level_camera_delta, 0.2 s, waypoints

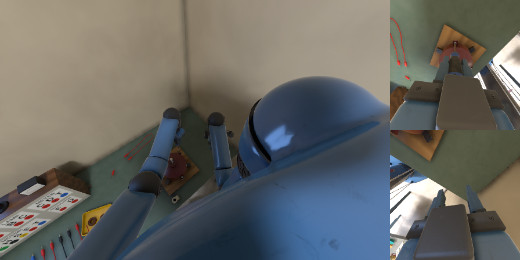R 96 751 416, 0 100 0, 4 0 100, 52. L -105 733 426, 0 100 0, 84 0 -54, 30. Base. Camera 951, 0 83 56, 100 0 0

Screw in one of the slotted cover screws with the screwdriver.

R500500500 L499499500500441500490 B500500500
